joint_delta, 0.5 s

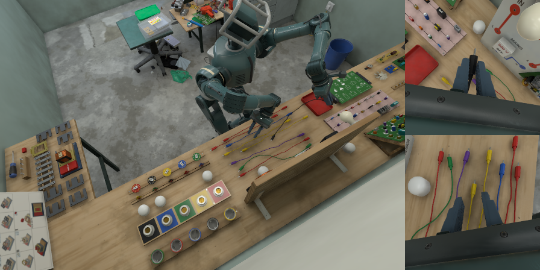R joints 125 20 -130 120 -77 93 -9, 361 -218 120, 2 -64 -76, -100 -4 0, 30. L joints 123 21 -104 92 -97 83 -95, 560 88 281, 59 16 -79, 26 -96 0, 13. Torso joints 316. Base. Camera 613 -752 1145, -38 29 -88, 71 70 -8

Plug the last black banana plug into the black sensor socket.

R456399533385535509493500 L432613439547402409477487 B500500500
